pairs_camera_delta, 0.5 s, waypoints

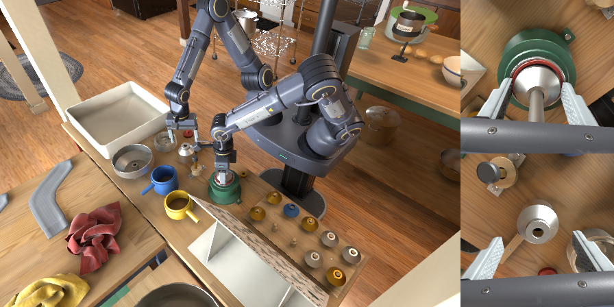R -186 -58 1133, 0 69 72, -100 0 0, 86. L -23 74 1016, 1 69 72, 8 -72 69, 60. Base. Camera 1670, 0 -69 -72

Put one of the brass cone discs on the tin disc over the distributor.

R: position x=+0 y=+0 z=+0 | L: position x=+19 y=-4 z=-12 rotation rx=-0.4 ry=-0.2 rz=+0.2 grip=+12 | base forward=+0 left=+0 turn_left=+0.0
